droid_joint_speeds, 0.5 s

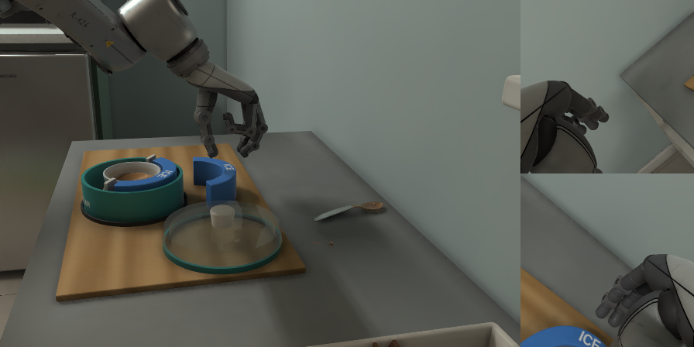R joints 117 49 -113 108 74 -46 82, 697 -55 851, 0 0 -100, 98 21 0, 34, tips 14 25 134, 26 75 136, 6 76 136, -11 43 71. L joints 59 98 -31 129 87 -78 52, 540 389 956, 0 0 -100, -100 0 0, 104, tips 9 10 133, 25 -112 135, 6 -113 135, -11 -113 131. Torso joints 460. Base. Camera 657 -864 1118, 11 93 -36, 99 -11 2

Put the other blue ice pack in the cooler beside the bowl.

[-0.06, -0.02, -0.04, 0.02, -0.14, 0.06, 0.08, 0.62, 0.000, -0.005, 0.000, 0.000, 0.005, 0.000, 0.000, 0.005, 0.000, 0.000, 0.000, 0.000, 0.00, 0.00, 0.00, 0.00, 0.00, 0.00, 0.00, 0.00, 0.000, 0.000, 0.000, 0.000, 0.000, 0.000, 0.000, 0.000, 0.000, 0.000, 0.000, 0.000, 0.001, 0.000, 0.000, 0.000]
